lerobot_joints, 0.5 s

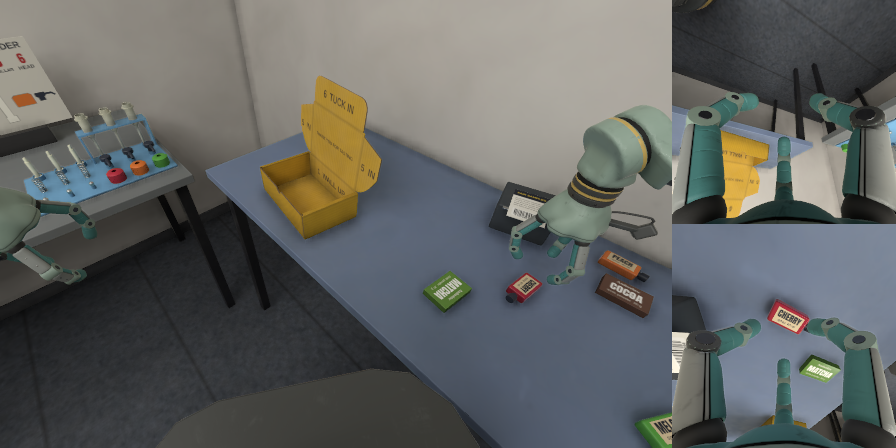R joints 100 81 -97 110 -124 112 62, 388 -461 88, 0 0 -100, -37 93 0, 61, tips 0 -38 147, 33 19 147, -33 19 147. L joints 95 66 -82 107 -117 99 99, 502 340 151, 25 -19 -95, 5 98 -18, 67, tips 0 41 147, 36 -20 147, -36 -21 147. Torso joints 259. Base. Camera 106 -17 520, 72 -14 -68, -19 -98 0
{"right_j1.pos": 100.1, "right_j2.pos": 80.7, "right_j3.pos": -97.4, "right_j4.pos": 110.3, "right_j5.pos": -124.0, "right_j6.pos": 111.6, "right_j7.pos": 61.7, "right_grip.pos": 43, "right_thumb_x.pos": 0.0, "right_thumb_y.pos": -38.3, "right_thumb_z.pos": 146.9, "right_index_x.pos": 33.5, "right_index_y.pos": 19.4, "right_index_z.pos": 147.2, "right_middle_x.pos": -33.2, "right_middle_y.pos": 18.8, "right_middle_z.pos": 147.1, "left_j1.pos": 94.5, "left_j2.pos": 66.4, "left_j3.pos": -82.2, "left_j4.pos": 106.6, "left_j5.pos": -116.7, "left_j6.pos": 99.0, "left_j7.pos": 99.0, "left_grip.pos": 47, "left_thumb_x.pos": 0.0, "left_thumb_y.pos": 41.4, "left_thumb_z.pos": 146.9, "left_index_x.pos": 36.1, "left_index_y.pos": -20.2, "left_index_z.pos": 146.6, "left_middle_x.pos": -36.1, "left_middle_y.pos": -20.7, "left_middle_z.pos": 146.5, "t1.pos": 259.3, "forward.pos": 0.0, "left.pos": 0.0, "turn_left.pos": 0.0}

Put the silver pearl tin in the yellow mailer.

{"right_j1.pos": 96.0, "right_j2.pos": 80.8, "right_j3.pos": -98.2, "right_j4.pos": 110.2, "right_j5.pos": -123.3, "right_j6.pos": 105.7, "right_j7.pos": 63.4, "right_grip.pos": 43, "right_thumb_x.pos": 0.0, "right_thumb_y.pos": -38.0, "right_thumb_z.pos": 146.8, "right_index_x.pos": 33.5, "right_index_y.pos": 19.5, "right_index_z.pos": 147.1, "right_middle_x.pos": -33.2, "right_middle_y.pos": 19.0, "right_middle_z.pos": 147.1, "left_j1.pos": 94.5, "left_j2.pos": 66.4, "left_j3.pos": -82.2, "left_j4.pos": 106.6, "left_j5.pos": -116.7, "left_j6.pos": 99.0, "left_j7.pos": 99.0, "left_grip.pos": 47, "left_thumb_x.pos": 0.0, "left_thumb_y.pos": 41.8, "left_thumb_z.pos": 147.0, "left_index_x.pos": 35.9, "left_index_y.pos": -20.2, "left_index_z.pos": 146.5, "left_middle_x.pos": -36.2, "left_middle_y.pos": -20.2, "left_middle_z.pos": 146.5, "t1.pos": 259.3, "forward.pos": 0.0, "left.pos": 0.0, "turn_left.pos": 0.0}
